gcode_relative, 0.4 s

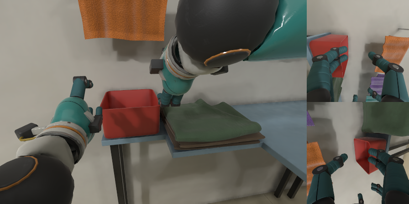R 532 -91 987, 89 -2 -46, -46 1 -89, 49, tips 0 -34 145, 12 33 146, -12 33 146. L 534 86 952, 100 0 2, -2 1 100, 50, tips 0 34 145, 12 -33 146, -12 -33 146. Base. Head -8 23. Camera 200 -14 1077, 91 -14 -39, -15 -99 0

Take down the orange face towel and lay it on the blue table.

T1 G91 G1 X19.0 Y-2.0 Z6.2 A-0.3 B-11.9 C0.0 S49.6
T2 G91 G1 X19.1 Y0.9 Z16.2 A-0.2 B-6.8 C0.1 S49.9
